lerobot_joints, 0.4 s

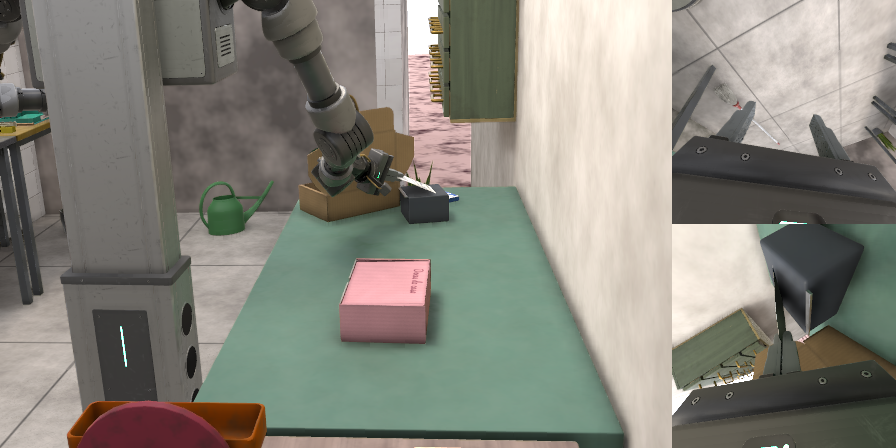R joints 20 21 -42 56 47 -28 -31, 634 -458 121, 77 -56 -32, -10 38 -92, 0. L joints 34 40 -58 103 -70 -57 91, 471 285 130, 34 7 -94, 53 81 25, 76. Torso joints 924. Base. Camera -1458 -602 654, 94 14 -30, 14 -99 -4
{"right_j1.pos": 20.0, "right_j2.pos": 20.5, "right_j3.pos": -42.0, "right_j4.pos": 55.8, "right_j5.pos": 47.4, "right_j6.pos": -27.6, "right_j7.pos": -31.2, "right_grip.pos": 0, "left_j1.pos": 34.1, "left_j2.pos": 40.3, "left_j3.pos": -58.0, "left_j4.pos": 102.6, "left_j5.pos": -70.5, "left_j6.pos": -57.3, "left_j7.pos": 91.1, "left_grip.pos": 69, "t1.pos": 923.7, "forward.pos": 0.0, "left.pos": 0.0, "turn_left.pos": 0.0}

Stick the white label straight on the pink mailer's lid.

{"right_j1.pos": 16.6, "right_j2.pos": 24.6, "right_j3.pos": -44.8, "right_j4.pos": 70.7, "right_j5.pos": 57.2, "right_j6.pos": -32.4, "right_j7.pos": -42.9, "right_grip.pos": 0, "left_j1.pos": 34.0, "left_j2.pos": 40.3, "left_j3.pos": -58.0, "left_j4.pos": 102.7, "left_j5.pos": -70.5, "left_j6.pos": -57.3, "left_j7.pos": 91.2, "left_grip.pos": 69, "t1.pos": 923.6, "forward.pos": 0.0, "left.pos": 0.0, "turn_left.pos": 0.0}
